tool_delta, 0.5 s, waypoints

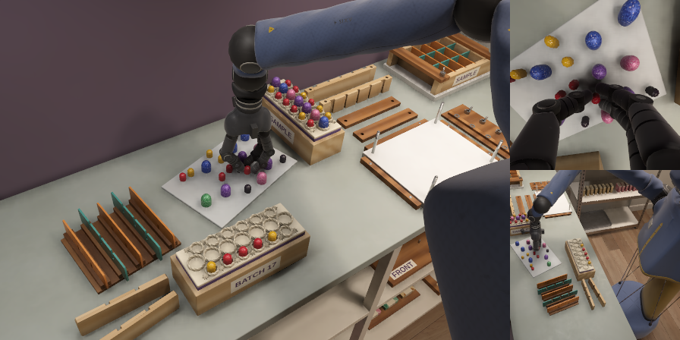R 13 828 883, 0 100 -1, 95 0 33, 7, tips 0 -15 177, 15 10 177, -15 17 178. Camera 866, 3 69 72, 100 -4 0

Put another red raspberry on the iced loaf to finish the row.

R470500429500500514493t500502499i500500500m500497499
